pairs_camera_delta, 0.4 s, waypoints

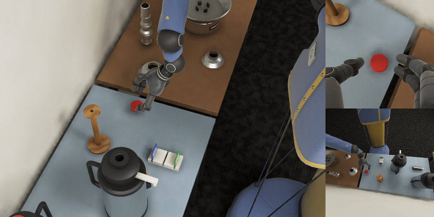R -96 -41 1805, -53 47 71, -9 -86 51, 68, tips 0 -46 176, 15 45 178, -15 44 178. Base. Camera 1500, 0 -60 -80

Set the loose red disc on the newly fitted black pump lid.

position x=-9 y=+18 z=+26 rotation rx=-0.6 ry=-0.1 rz=-0.5 grip=-1 thumb thumb_x=+0 thumb_y=+0 thumb_z=+0 index index_x=+0 index_y=+1 index_z=+0 middle middle_x=+0 middle_y=+0 middle_z=+0 | base forward=+0 left=+0 turn_left=+0.0
